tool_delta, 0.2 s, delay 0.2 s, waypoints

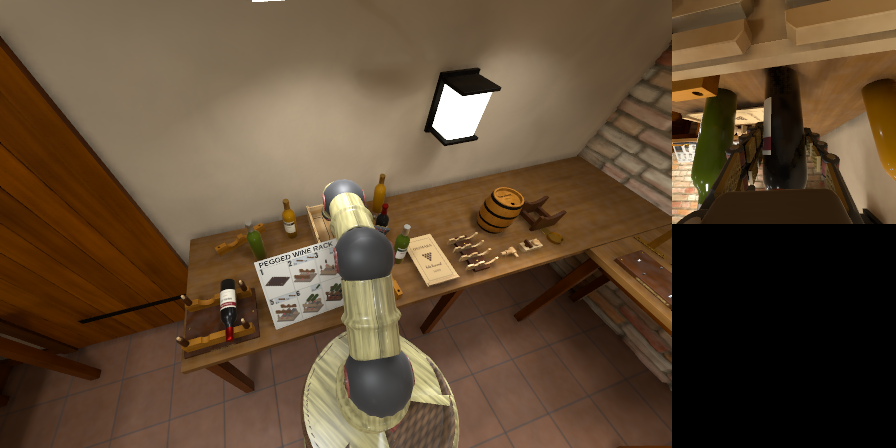R 218 941 793, 85 50 14, -17 0 99, 57. Base. Camera 1867, 0 76 65, 100 0 0

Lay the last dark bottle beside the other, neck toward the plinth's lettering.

R486500492500500500491 B500500500
